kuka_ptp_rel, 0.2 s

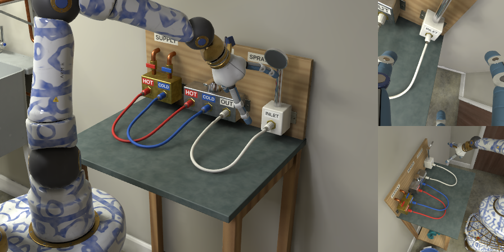R joints -46 10 -71 112 -151 -26 -127, 564 -159 227, 62 -18 -76, -14 -98 12, 142, tips 0 -83 147, 71 41 147, -71 41 147. Torso joints 474. Base. Camera -477 -827 763, 68 57 -46, 64 -77 -1

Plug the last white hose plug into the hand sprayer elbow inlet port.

END
